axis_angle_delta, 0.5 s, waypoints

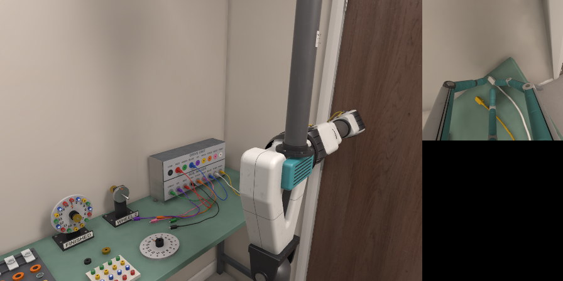R 345 -707 32, 29 -68 -67, -26 62 -74, 20, tips 0 -22 199, 12 6 199, -11 6 199. Base. Camera -272 614 716, 61 -74 -29, -77 -64 2

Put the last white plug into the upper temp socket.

position: 0.5 -1.1 -2.0; rotation: -0.15 -0.03 0.99 0.6; gripper: 2.1; thumb: 0.0 0.0 -0.1; index: 0.0 0.0 0.0; middle: 0.0 0.0 0.0
base: 0.0 0.0 0.0
